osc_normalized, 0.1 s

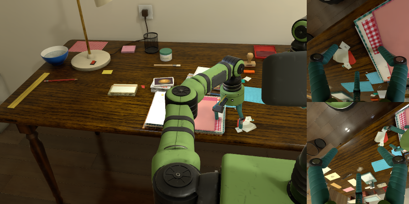R 545 -72 936, 0 0 -100, 0 100 0, 102. L 614 92 772, 0 -9 -100, 0 100 -9, 102. Camera -276 153 1490, 78 21 -58, 21 -97 -7

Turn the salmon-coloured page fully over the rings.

[0.000, 0.000, 0.000, 0.000, 0.000, 0.000, -1.00, 0.000, 0.005, 0.019, 0.014, 0.001, 0.000, -1.00]
